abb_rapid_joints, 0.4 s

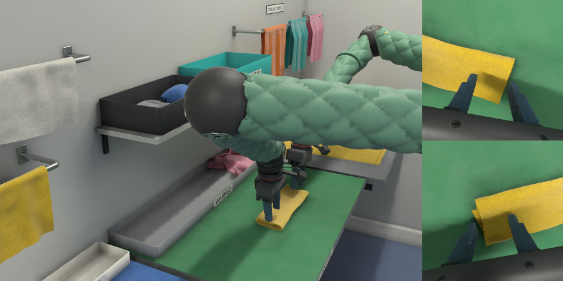R joints 100 46 -123 126 82 -55 79, 594 -138 46, 1 19 -98, 2 98 19, 48. L joints 103 37 -126 123 84 -50 83, 598 74 47, 0 -20 -98, 2 98 -20, 48. Torso joints 652. Base. Camera 206 1148 684, 46 -82 -34, -88 -48 -1
T_ROB_R: MoveAbsJ [99.8,46.5,-122.6,125.5,81.8,-54.7,79.5], vmax, fine, tool0;
T_ROB_R: g_MoveTo 48.0;
T_ROB_L: MoveAbsJ [103.1,37.1,-125.9,123.4,84.3,-49.7,82.9], vmax, fine, tool0;
T_ROB_L: g_MoveTo 48.1;
Set_torso [652.2];
Set_base [0.0,0.0,0.0];

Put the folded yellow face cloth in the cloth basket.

T_ROB_R: MoveAbsJ [98.3,45.8,-124.1,124.4,79.5,-52.8,80.0], vmax, fine, tool0;
T_ROB_L: MoveAbsJ [99.6,37.3,-125.0,122.3,81.1,-50.0,83.4], vmax, fine, tool0;
